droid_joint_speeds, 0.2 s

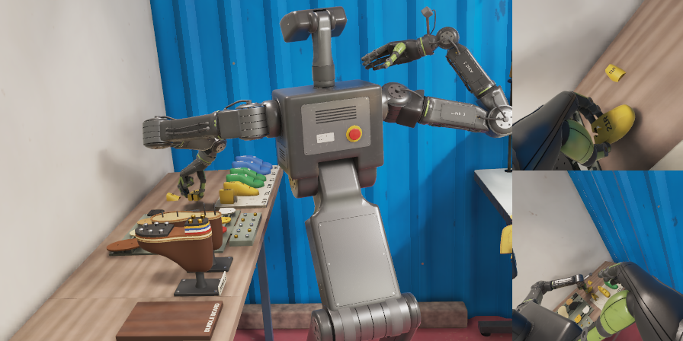R joints 131 118 -57 139 -21 71 -117, 130 -207 485, -11 91 -40, 98 16 8, 96, tips 15 -12 123, 21 106 124, 4 106 125, -13 107 122, -28 104 102. L joints 80 61 -103 108 46 -92 111, 445 387 46, -12 7 -99, -50 -86 0, 37, tips 14 -20 124, 24 -73 125, 5 -71 125, -10 -41 57, -21 -41 52. Torso joints 460. Base. Camera -1520 502 694, 94 -17 -29, -20 -97 -9

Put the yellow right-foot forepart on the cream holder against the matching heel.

[0.00, 0.00, 0.00, 0.00, 0.00, 0.00, 0.00, 0.00, 0.000, 0.000, 0.000, 0.000, 0.000, 0.000, 0.000, 0.000, 0.000, 0.000, 0.000, 0.000, 0.000, 0.000, 0.000, 0.09, 0.16, 0.00, 0.39, -0.18, 0.14, -0.42, 0.77, 0.000, 0.000, 0.000, 0.000, 0.000, 0.000, 0.000, 0.000, 0.000, 0.000, 0.000, 0.000, 0.000, 0.000, 0.000, 0.000, 0.000, 0.000, 0.00]
